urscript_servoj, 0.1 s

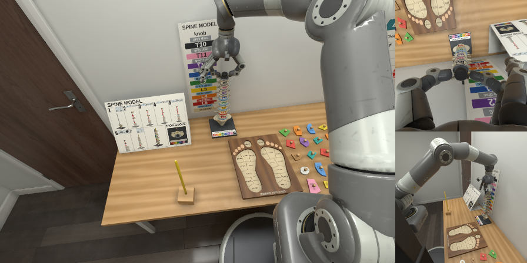R joints 86 47 35 65 -52 89 -82, 322 -627 372, 0 0 -100, 100 4 0, 35, tips 0 -31 157, 30 103 172, 0 28 159, -30 110 168. Torso joints 853. Base. Camera 310 97 858, 14 -62 -77, -99 -13 -8
servoj([1.4998, 0.8243, 0.6029, 1.1374, -0.8991, 1.5496, -1.4311])
rq_move(197)
set_thumb([0.000, -0.031, 0.157])
set_index([0.030, 0.103, 0.172])
set_middle([0.000, 0.028, 0.159])
set_ring([-0.030, 0.110, 0.168])
set_torso([0.853])
set_base([0.000, 0.000, 0.0000])

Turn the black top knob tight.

servoj([1.5208, 0.8350, 0.6472, 1.1392, -0.9376, 1.5608, -1.8270])
rq_move(195)
set_index([0.030, 0.119, 0.161])
set_middle([0.000, 0.028, 0.160])
set_ring([-0.030, 0.123, 0.158])
set_base([0.000, 0.000, 0.0001])
